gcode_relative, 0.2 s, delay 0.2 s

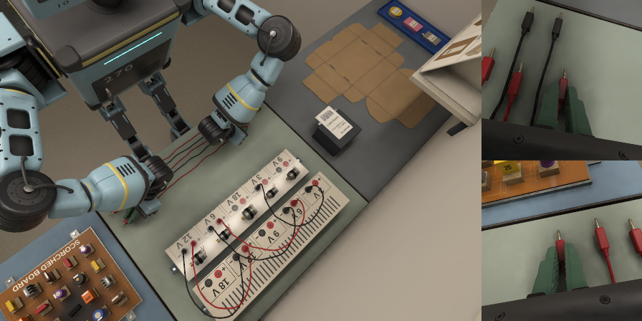R 406 -282 16, 2 -68 -73, -100 -4 0, 10. L 395 200 16, -2 67 -75, 100 3 0, 10. Base. Camera 721 -186 923, -24 30 -92, 66 74 7

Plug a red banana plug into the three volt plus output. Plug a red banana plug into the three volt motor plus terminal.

T1 G91 G1 X1.1 Y1.2 Z18.4 A4.7 B0.4 C-0.2 S0.0
T2 G91 G1 X1.8 Y0.9 Z18.5 A-4.3 B-0.2 C0.0 S0.0
